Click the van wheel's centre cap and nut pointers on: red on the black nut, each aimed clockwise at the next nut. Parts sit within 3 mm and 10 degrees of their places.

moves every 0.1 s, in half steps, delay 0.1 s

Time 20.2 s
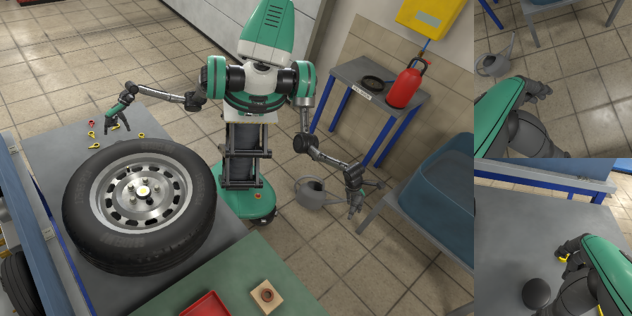C548 R384772528514591461406500465063t515494624i516600625m506544574r490540566l479539560e472761586 L654760423495582443435454440096t515512623i521394624m504394625r487393622l472396602e610746506

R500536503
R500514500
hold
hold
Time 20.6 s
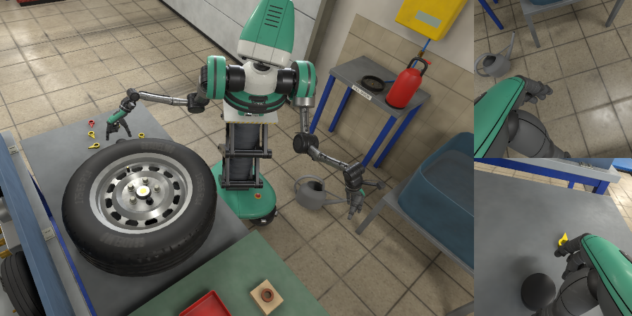C548 R384781529513592463406500466063t515494624i516600625m506544574r490540566l479539560e475763586 L654760423495582443435454440096t515512623i521394624m504394625r487393622l472396602e610746506

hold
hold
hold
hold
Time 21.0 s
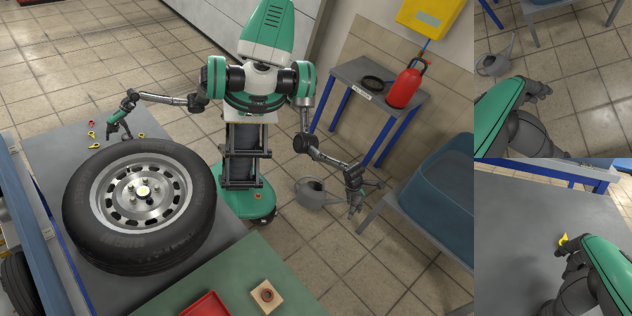C548 R384781529513592463406500466063t515494624i516600625m506544574r490540566l479539560e475763586 L654760423495582443435454440096t515512623i521394624m504394625r487393622l472396602e610746506

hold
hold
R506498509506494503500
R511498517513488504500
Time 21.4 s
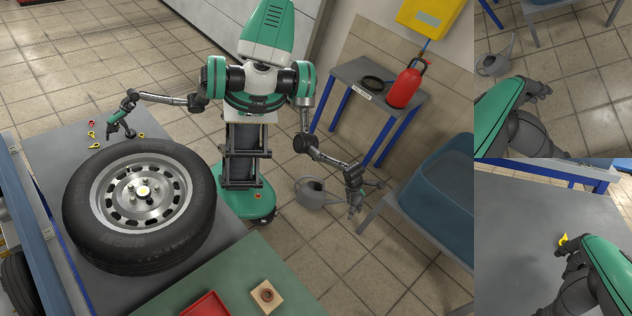C548 R384781529513592463406500466063t515494624i516600625m506544574r490540566l479539560e475763586 L654760423495582443435454440096t515512623i521394624m504394625r487393622l472396602e610746506

R514498520518484507500
R514498517523482509500
R514498514524480510500
R514498514524478513500
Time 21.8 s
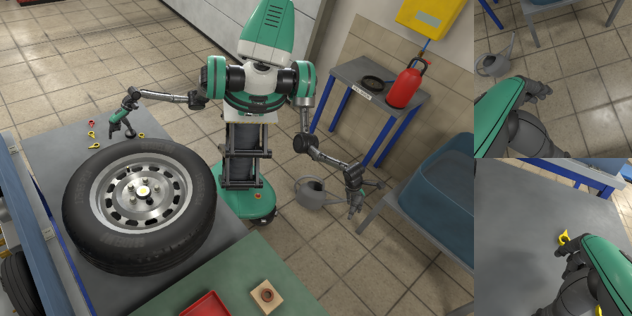C548 R386781533511596476410500456063t515494624i516600625m506544574r490540566l479539560e475760590 L654760423495582443435454440096t515512623i521394624m504394625r487393622l472396602e610746506

R515498516524476513500
R515498516523476514500
R514498514521478516500
R515498513521478516500
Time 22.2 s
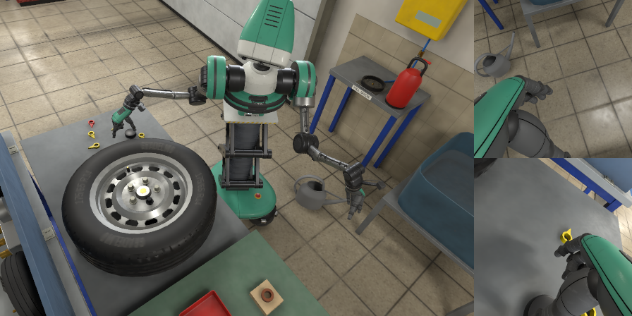C548 R389781537504600494419500441063t515494624i516600625m506544574r490540566l479539560e476757596 L654760423495582443435454440096t515512623i521394624m504394625r487393622l472396602e610746506

R515498513523478517500
R515498516521478519500
R515500516520476520500
R517500517518478519500
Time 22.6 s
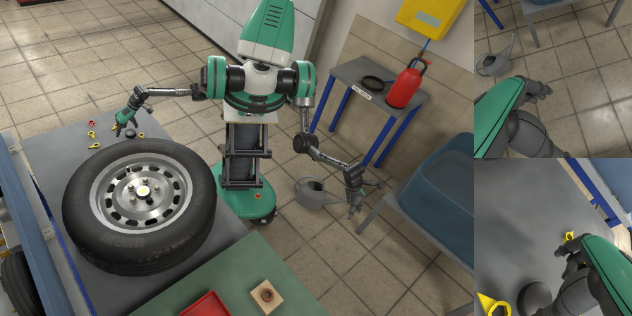C548 R392780541490599510430500429063t515494624i516600625m506544574r490540566l479539560e479754601 L654760423495582443435454440096t515512623i521394624m504394625r487393622l472396602e610746506

R517500517515480518500
R515500518514480517500e528472534
R515500518511484514500e522464537
R513500516507490510500e520470528
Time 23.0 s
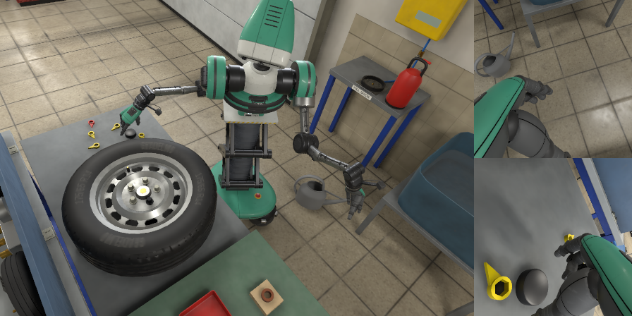C548 R395780545474595519442500419063t515494624i516600625m506544574r490540566l479539560e485750607 L654760423495582443435454440096t515512623i521394624m504394625r487393622l472396602e610746506

R507498510e513484516
hold
R500500500500500500500
hold
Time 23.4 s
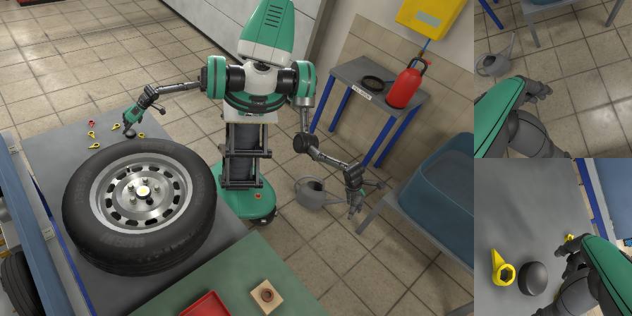C548 R396780547469593520446500416063t515494624i516600625m506544574r490540566l479539560e488746611 L654760423495582443435454440096t515512623i521394624m504394625r487393622l472396602e610746506

R499504499t500503500i500497500
R492526497t500508500i500491500e487488507
R483548494t500512500i500488500e476480513
R486546497t500511500i500489500e483486508
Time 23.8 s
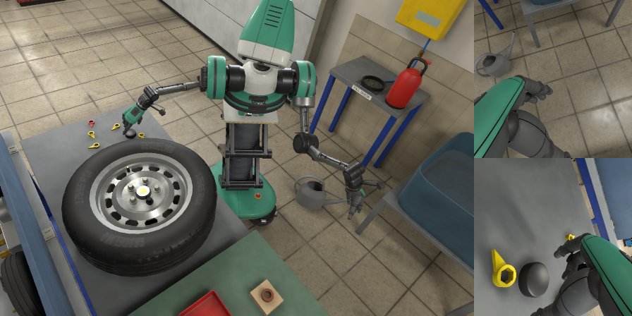C548 R396782547468593520446500416058t515497625i516596626m506544574r490540566l479539560e487745611 L654760423495582443435454440096t515512623i521394624m504394625r487393622l472396602e610746506

R494532500t499511500i499488500
R500516500t499511500i499488500
R501506499t500510500i500489500
R500502500t500499500i500499500
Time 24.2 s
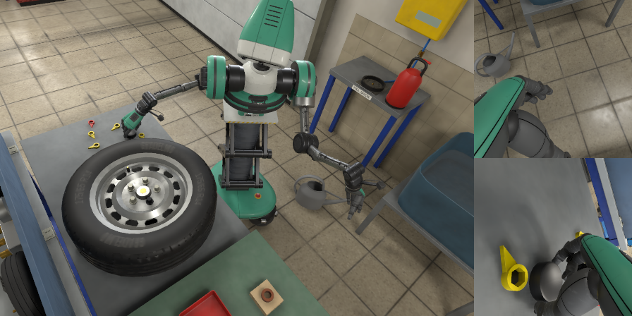C548 R394790546469593521446500416037t515511625i515581626m506544574r490540566l479539560e485743612 L654760423495582443435454440096t515512623i521394624m504394625r487393622l472396602e610746506

Rt502512499i502487498m500500498r500500498l500500499
Rt502527495i503473494m500500497r500500497l500500497
Rt503537491i504464490m500500497r500500497
Ri504465490m500500497r500500497l501501497
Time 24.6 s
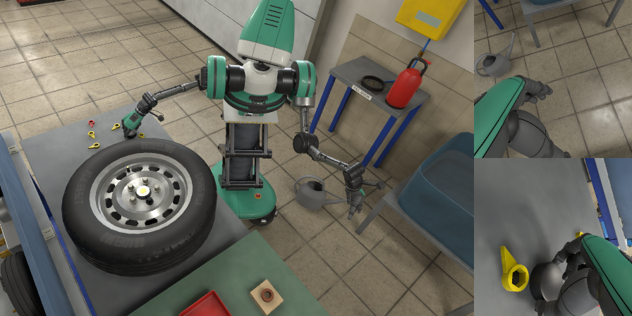C548 R394790546468593520446500416034t515512624i515579625m506544572r490540564l479539558e485744612 L654760423495582443435454440096t515512623i521394624m504394625r487393622l472396602e610746506

Rt503538490i505462488m500500497r500500497
R500496500m500500497r500500497l501501498
R497478497m500500497r500500497l500500498
R493456493500498500500
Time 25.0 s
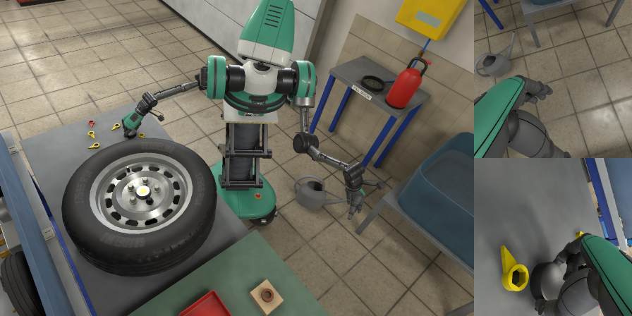C548 R394788546468593521446500416033t515513625i513579625m506544568r490540560l479540554e484743612 L654760423495582443435454440096t515512623i521394624m504394625r487393622l472396602e610746506

R485436482500492500500m500500497r500501497l500500498
R473422470500486500500
R461416460500482500500m500500497r500501498l500501498
R452416452500480500500e418486480
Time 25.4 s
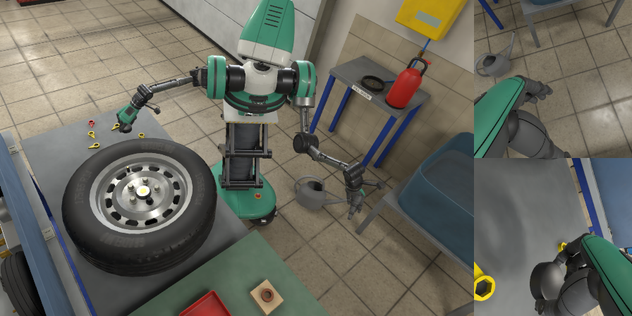C548 R389775542467593518452500412033t515513625i513579625m506544565r490541558l479540553e477739613 L654760423495582443435454440096t515512623i521394624m504394625r487393622l472396602e610746506

R451418444500478500500t502538489m500501498r500501499e417502461
R455420440500476500500e420508450
R464418438500474500500e423502447
R476416436499470501500r499501499l500501499
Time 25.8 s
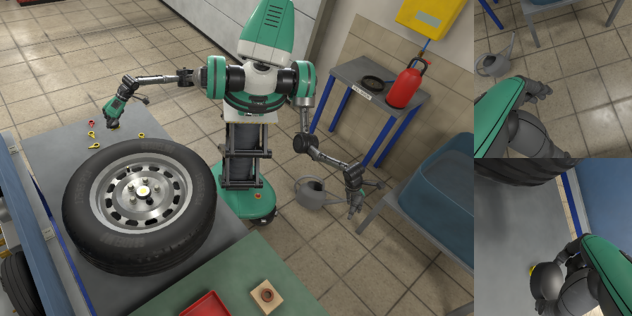C548 R380758529465593513467500405034t515513624i513579625m506545563r490542557l478541551e459738606 L654760423495582443435454440096t515512623i521394624m504394625r487393622l472396602e610746506

R498416435499468501500
R517418432499466501500
R530424428500464500500
R539432425500464500500
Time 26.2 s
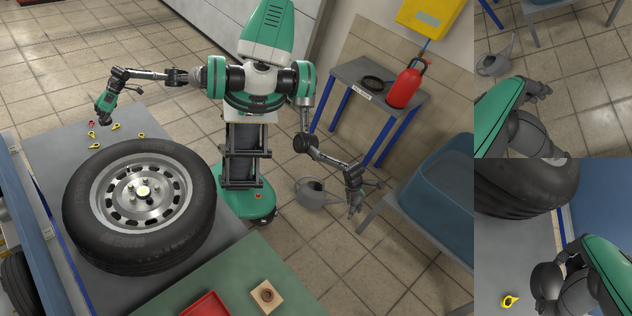C548 R380740514462592503491499400034t515513624i513579625m506545563r490542556l478542551e445733597 L654760423495582443435454440096t515512623i521394624m504394625r487393622l472396602e610746506

R546442421500464500500
R553454417500464500500t501538490r500501500
R559464414500464500500
R561474414499464501500
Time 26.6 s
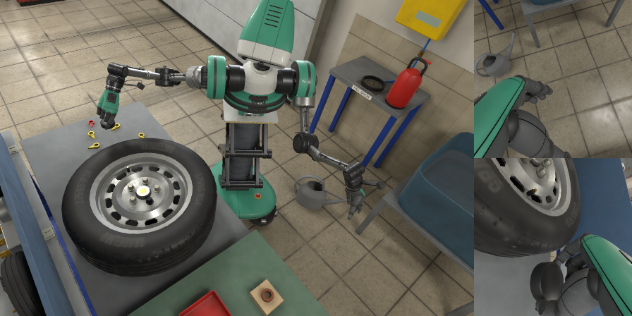C548 R391729497462592493518500402034t514513624i513579625m506545563r490543556l478542551e435727587 L654760423495582443435454440096t515512623i521394624m504394625r487393622l472396602e610746506

R563484416497464500500e471476459
R566490416499464499500e472474457
R567498414500466500500e473474453
R566500413500466500500e475472449
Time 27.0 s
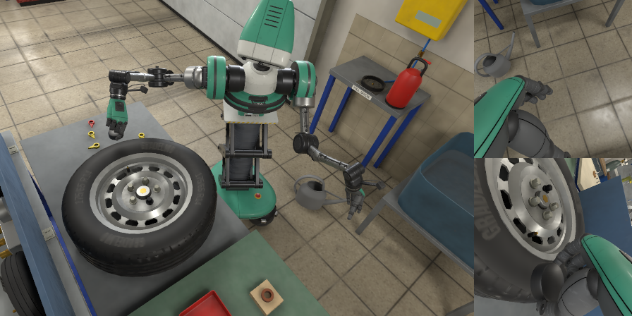C548 R405725478465592483544500410034t513513624i513579625m506545563r490543556l478542551e429722578 L654760423495582443435454440096t515512623i521394624m504394625r487393622l472396602e610746506

R564506414499466499500e476466448
R564508414499468499500
R563510413497470500500
R560512410497470500500
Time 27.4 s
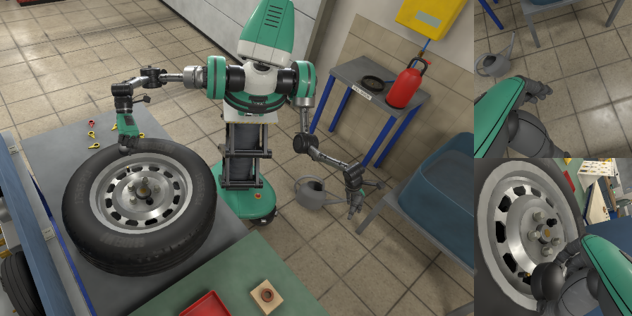C548 R420727460470592476564501423034t513513624i513579625m506545563r490543556l478542551e423715566 L654760423495582443435454440096t515512623i521394624m504394625r487393622l472396602e610746506

R556516408499470499500
R553520408499472499500
R547526411497476500500
R539530420497480500500
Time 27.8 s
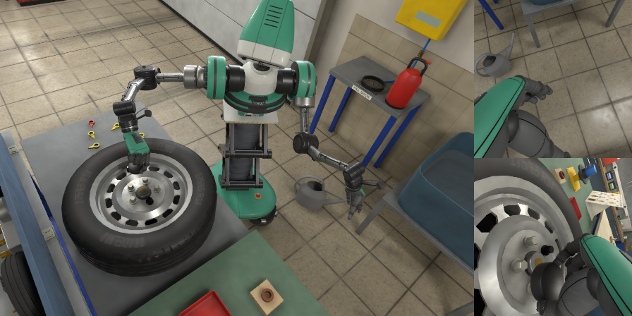C548 R434731438477592470580500440034t513513624i513579625m506545563r490543556l478542551e421702546 L654760423495582443435454440096t515512623i521394624m504394625r487393622l472396602e610746506

R526532438
R514532458
R507520479497500500500
hold
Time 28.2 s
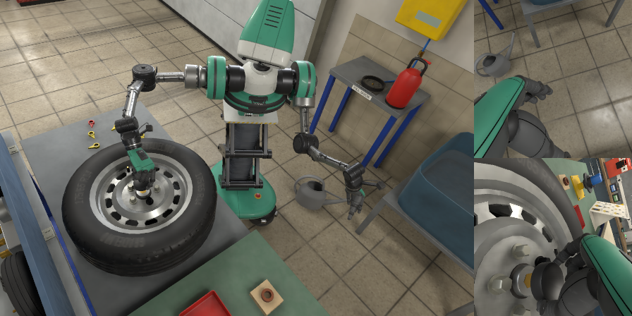C548 R438737428479592468583500444034t513513624i513579625m506545563r490543556l478542551e423696538 L654760423495582443435454440096t515512623i521394624m504394625r487393622l472396602e610746506

R499500501
hold
R500502500500500500500
R500516500503500500500
